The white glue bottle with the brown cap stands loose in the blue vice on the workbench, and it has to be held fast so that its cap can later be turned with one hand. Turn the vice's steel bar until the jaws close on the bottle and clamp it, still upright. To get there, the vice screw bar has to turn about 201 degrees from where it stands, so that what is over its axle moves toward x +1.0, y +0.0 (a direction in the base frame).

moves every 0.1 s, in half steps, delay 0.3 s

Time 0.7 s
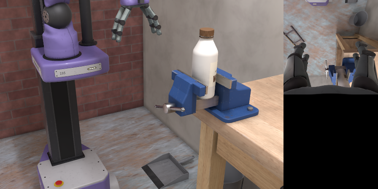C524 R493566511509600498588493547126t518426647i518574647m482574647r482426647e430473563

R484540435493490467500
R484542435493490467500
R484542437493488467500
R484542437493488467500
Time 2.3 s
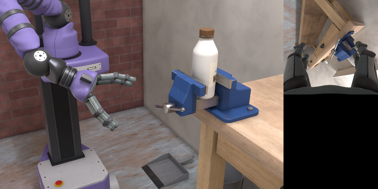C524 R483602456589546502529441576126t518426647i518574647m482574647r482426647e387517506

hold
hold
R502502498
R513514491e505522491
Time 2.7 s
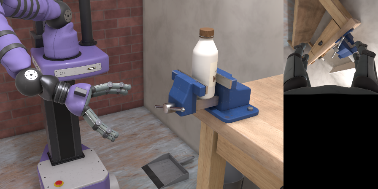C524 R482605451592538504522440577126t518426647i518574647m482574647r482426647e380533501

R528528483e510544483
R544542476e518568476
R555552468e529584473
R563556470e538588476
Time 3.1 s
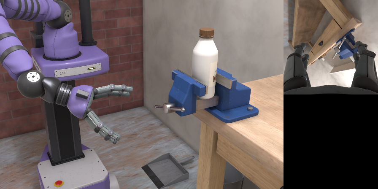C524 R484607449592539504522440577126t518426647i518574647m482574647r482426647e381535500

R566552475e546582479
R561538486500502500500e543554488
R552522497
R539508506
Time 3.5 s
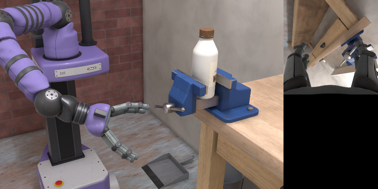C524 R497619443592538504521440577126t518426647i518574647m482574647r482426647e387553495

R529500511
R515490513500498498500
R502482516502496496500
R496478519503494494500
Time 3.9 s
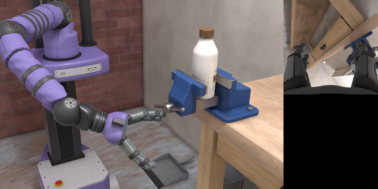C524 R507623443592539504522440577126t518426647i518574647m482574647r482426647e396561492

R498474520503490490500
R500462522505488489500m500509497
R502452520505488489500m500515495
R505444510505490489500m500520493
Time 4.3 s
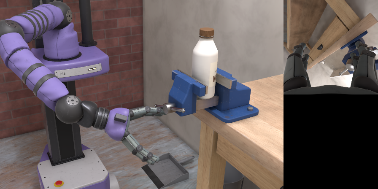C524 R508620446593535507517439577126t518426647i518574647m482565650r482426647e395560492

R508440499503492492500m500524491
R515442484503496494500m500525490
R517450472m500518491
R520462460500500500500
